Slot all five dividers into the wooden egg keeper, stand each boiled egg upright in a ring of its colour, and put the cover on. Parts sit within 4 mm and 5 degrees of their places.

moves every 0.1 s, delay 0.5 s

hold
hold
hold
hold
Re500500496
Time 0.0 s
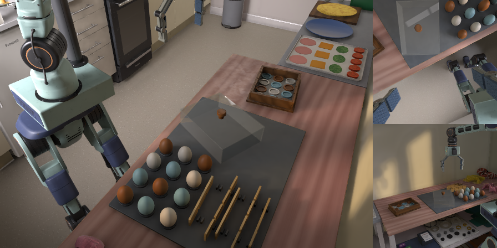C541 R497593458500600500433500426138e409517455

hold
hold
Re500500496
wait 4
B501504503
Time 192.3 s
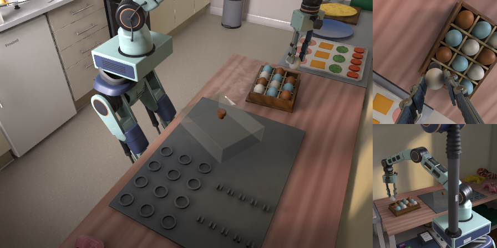C541 R610645515501600499407501463038e524553521

R500517500
R500512500500500499500
R500506500
R500502500
hold
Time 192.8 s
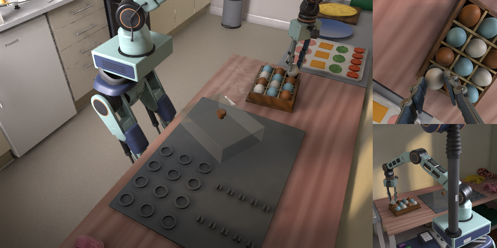C541 R610656515501600499407501463038e526556521

hold
hold
R500500500500500500509
hold
hold
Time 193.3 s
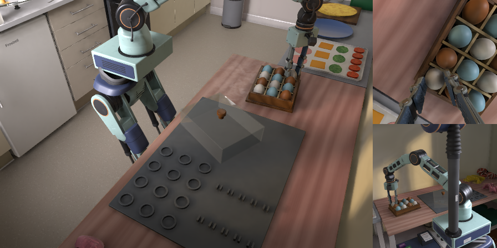C541 R610661515502600499407502463038e527557521

hold
R500496500
R500488500
R494482494500496500500
R484480485500489501500
R476482477500485501500
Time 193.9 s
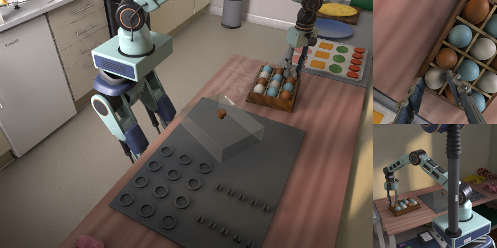C541 R610661515502600499407502463047e527557521

R473486475500483500500
R473489475500482500500
R472491475500482501500
R472492475500483501500
R473493474500483501500
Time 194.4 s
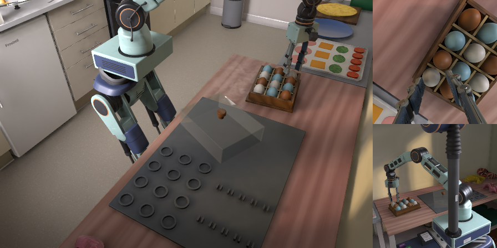C541 R605653511502600499412501453047e521549518

R473493474500483501500
R472494474500482501500
R473494475500482501500
R473495475499482501500
R473495475499483501500
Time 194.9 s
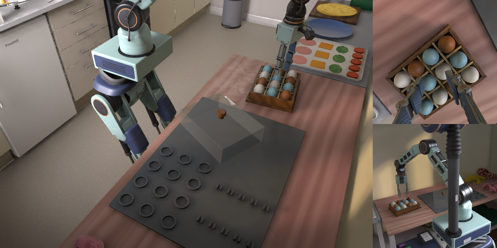C541 R592648498502600500430502429047e512540511

R472495475500483501500
R472495474500483501500
R472496474500482501500
R474496475500482501500
R473496475500482501500
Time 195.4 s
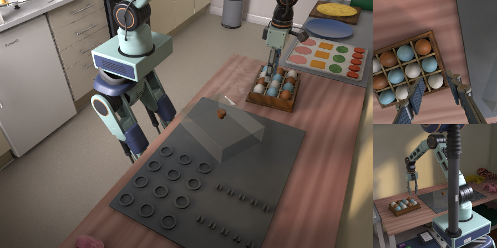C541 R575644482502600500461501408047e499532503

R473496475500483501500
R473496475500483501500
R472497474500482501500
R472498474500482500500
R473498475500482500500
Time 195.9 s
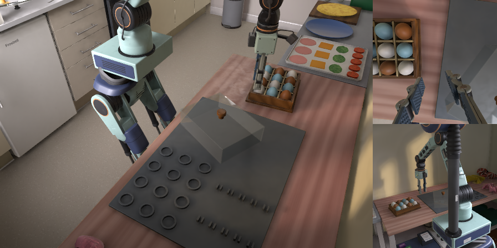C541 R561642468501600500493500400047e489528498

R473499475500483501500
R473501475499483501500
R473503475499483501500
R477505479500485501500
R485508486500490500500
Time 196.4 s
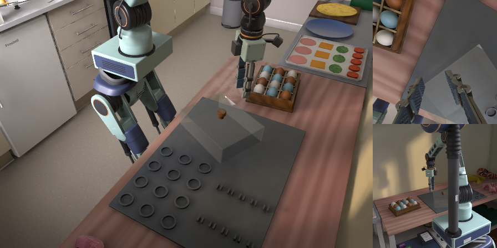C541 R547640455501600501524500403047e482526495

R493507493500495500500
hold
hold
R500500500
hold
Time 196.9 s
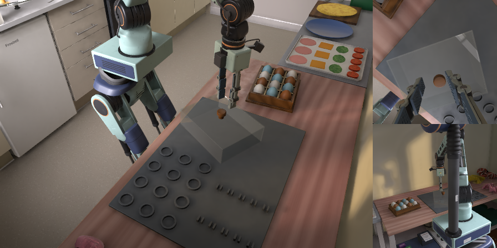C541 R533641442500600500553500415047e475526491

R499503499500500499500
R497507497500499497500
R497511496
R498514497500500499500
R500514500
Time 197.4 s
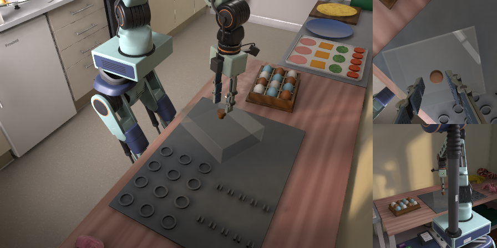C541 R531643440500600500557500418047e475526489

R500510501
R501505500
hold
hold
R500500500500500500460
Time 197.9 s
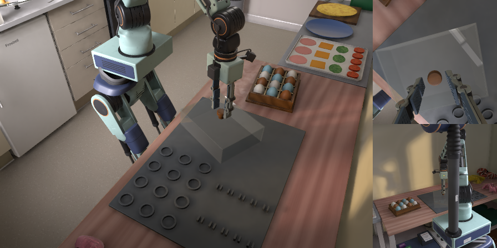C541 R530648438503600501557499418047e475527487

R500500500500500500460
R500500500500500500460
R500500500500500500465
hold
hold
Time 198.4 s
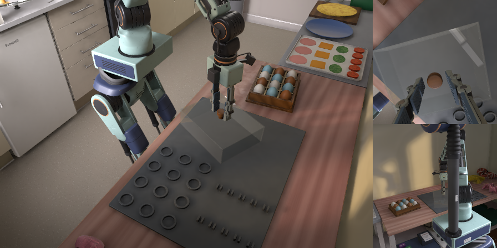C541 R530650439503600500557499418047e476528486

hold
hold
R500493501
R503484503500501500500
R511476511500505500500
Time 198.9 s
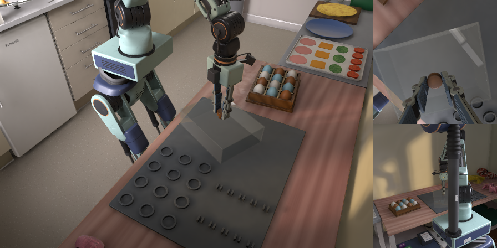C541 R530650439503600501557499418029e476528486

R521472522500510500500
R528475530500513500500
R532480534500515500500
R534486534500516500500
R535489536501516500500
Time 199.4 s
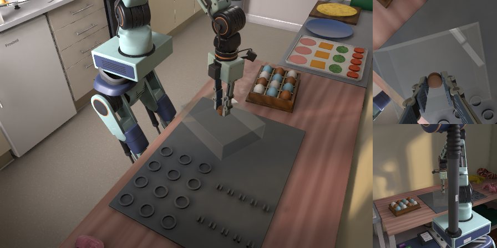C541 R532645441503600501554499416029e475526489

R535492537501516500500
R536493537501517499500
R536494536500517499500
R535495536500517500500
R535496537501516500500
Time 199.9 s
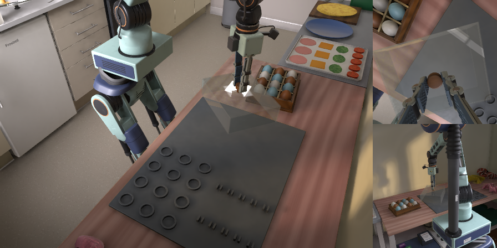C541 R547635457502600499531499405029e478524497

R535496537501516500500
R535497536500517499500
R535498536500517499500
R534500536501516499500
R531503532501514499500
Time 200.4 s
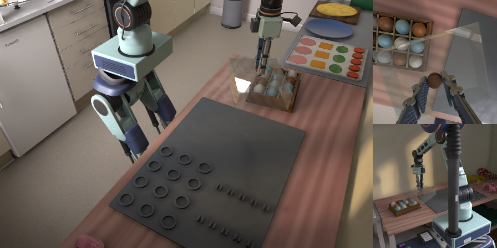C541 R567632478501600499499499400029e488526503

R522506522500510500500
R513506512500506500500
R505504505
hold
hold
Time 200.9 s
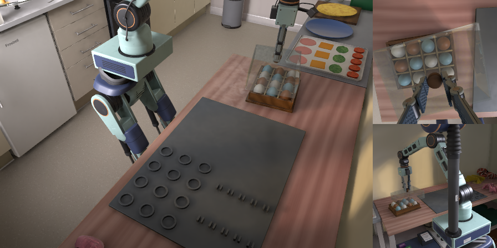C541 R587632499501600500466500406029e503534510

hold
R501507499
R502514498501500501500
R502517498
R501515499
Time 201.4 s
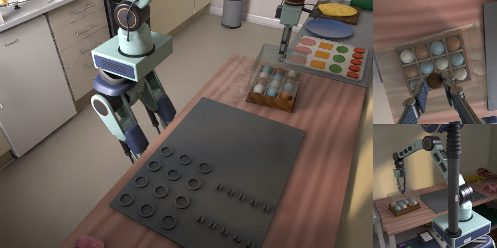C541 R590634503501600500461500408029e507536511

R499511500
R499509500
R500510500
R500513500
R500515500
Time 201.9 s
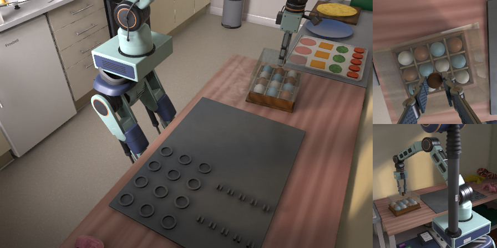C541 R591640502500600501461501408029e509538510

R500514500
R500510500
R500506500
R500503499
R499503499
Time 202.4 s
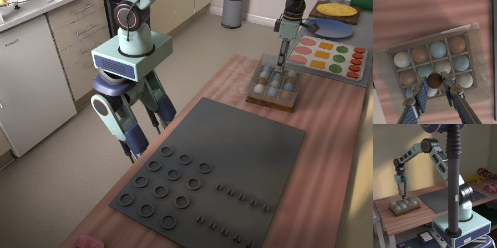C541 R591647502500600501461501408029e511540509

hold
hold
R499503499501500500519
hold
hold
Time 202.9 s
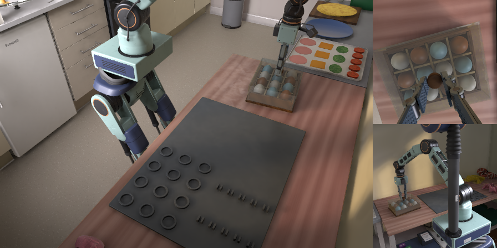C541 R591650503500600500461500408029e512541509

hold
hold
hold
R500496500
R500490500
R499479500500500500540
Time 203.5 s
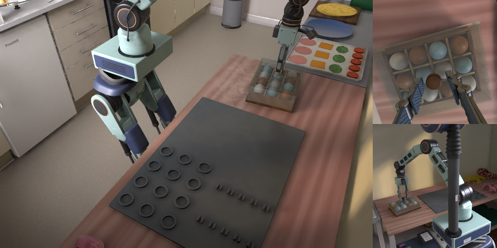C541 R591651502500600501461501408048e512542509

R497467500500500500540
R491460501500500500540
R482459503500500500540
R474463505500500500540
R468470506500500501528
R471479506
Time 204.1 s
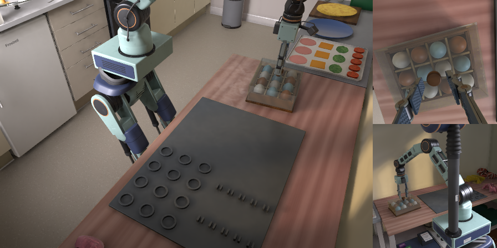C541 R591646502500600501461501408049e511540509

R479487504
R488493502
hold
hold
hold
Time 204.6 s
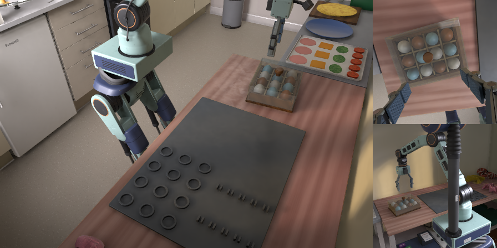C541 R580626504501600501461501408110e496528512

hold
hold
hold
hold
hold
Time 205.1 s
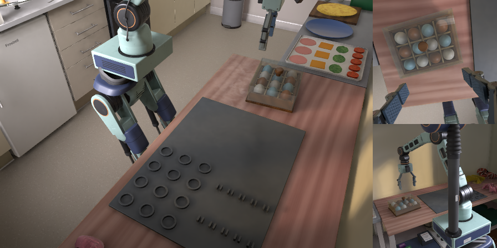C541 R574622505500600501461501408110e490525514

hold
hold
hold
hold
hold
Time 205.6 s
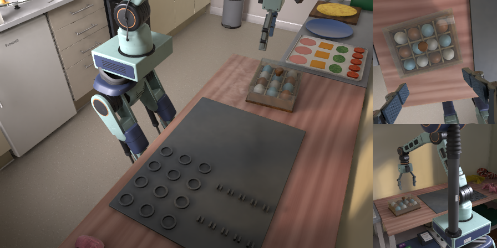C541 R574622505500600501461501408110e491525514

hold
hold
hold
hold
hold
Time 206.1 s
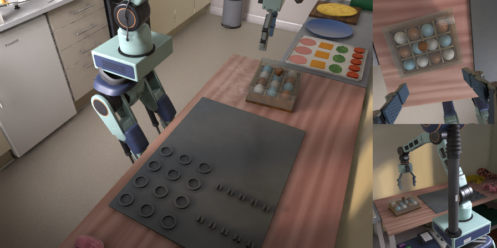C541 R574622505500600501461501408110e491525514

done
